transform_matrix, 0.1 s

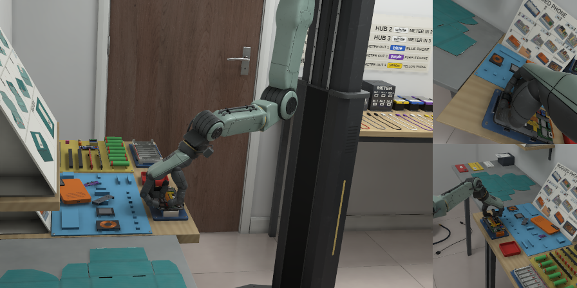R 554 111 26, 1 13 -99, 92 -39 -4, 10, tips 22 36 128, 24 77 131, 7 52 89, -13 49 80. Camera 1319 1510 705, -53 -80 -29, -85 53 9
matrix: 0.394 0.919 0.012 0.554 0.911 -0.392 0.128 0.111 0.123 -0.039 -0.992 0.026; gripper: 0.010; thumb: 0.022 0.036 0.128; index: 0.024 0.077 0.131; middle: 0.007 0.052 0.089; ring: -0.013 0.049 0.080

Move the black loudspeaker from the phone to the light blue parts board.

matrix: 0.395 0.919 0.015 0.554 0.910 -0.394 0.127 0.111 0.123 -0.036 -0.992 0.026; gripper: 0.003; thumb: 0.022 0.040 0.129; index: 0.024 0.072 0.131; middle: 0.007 0.052 0.090; ring: -0.013 0.048 0.080
